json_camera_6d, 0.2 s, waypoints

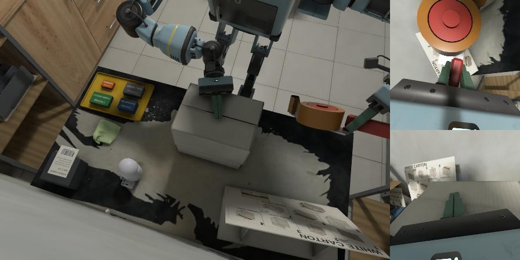R 75 -50 805, 8 99 -15, -100 8 -1, 0. L 405 -10 631, -42 66 62, 73 -16 67, 22. Base. Camera 1727, -2 -40 -92
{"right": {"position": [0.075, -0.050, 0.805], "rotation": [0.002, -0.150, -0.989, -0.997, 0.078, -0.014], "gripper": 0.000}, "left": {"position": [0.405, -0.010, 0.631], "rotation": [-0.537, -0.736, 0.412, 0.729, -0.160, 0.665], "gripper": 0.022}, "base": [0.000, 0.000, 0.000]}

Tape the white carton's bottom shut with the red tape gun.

{"right": {"position": [0.072, -0.045, 0.816], "rotation": [0.003, -0.117, -0.993, -0.998, 0.070, -0.011], "gripper": 0.005}, "left": {"position": [0.370, -0.038, 0.585], "rotation": [-0.483, -0.637, 0.600, 0.724, 0.094, 0.683], "gripper": 0.000}, "base": [0.000, 0.000, 0.000]}
